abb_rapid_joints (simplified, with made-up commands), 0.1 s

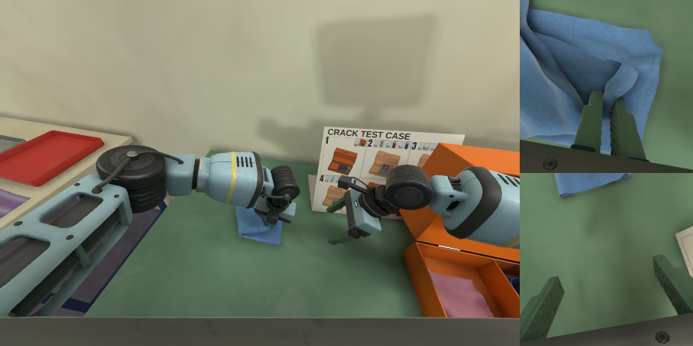R joints 93 65 -89 124 87 -59 -20, 403 -207 100, 11 42 -90, 97 -23 1, 90. L joints 101 0 -107 80 -96 79 -115, 451 -33 20, 4 12 -99, -28 -95 -13, 10. Torso joints 475. Base. Head 0 44. Camera 148 0 549, 72 0 -70, 0 -100 0
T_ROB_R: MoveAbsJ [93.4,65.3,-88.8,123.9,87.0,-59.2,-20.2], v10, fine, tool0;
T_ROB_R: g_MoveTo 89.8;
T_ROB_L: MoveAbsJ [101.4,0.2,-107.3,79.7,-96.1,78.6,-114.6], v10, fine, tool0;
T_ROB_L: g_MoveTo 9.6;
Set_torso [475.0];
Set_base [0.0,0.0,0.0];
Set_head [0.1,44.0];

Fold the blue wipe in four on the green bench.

T_ROB_L: g_MoveTo 24.6;
Set_head [0.1,44.1];
